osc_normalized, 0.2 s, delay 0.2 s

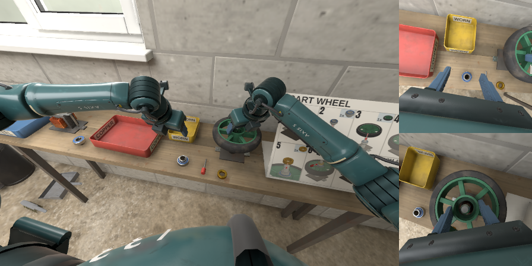R 553 -16 933, 36 22 -91, 52 -85 0, 58. L 465 194 956, 46 -4 -89, -9 -100 0, 67. Base. Head 14 43. Camera 111 20 1304, 71 17 -68, 24 -97 0

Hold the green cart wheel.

[-0.002, -0.002, 0.140, 0.000, 0.000, 0.000, 0.12, 0.000, 0.000, 0.000, 0.000, 0.000, 0.000, -0.22, 0.000, 0.000, 0.000, 0.000, 0.000]
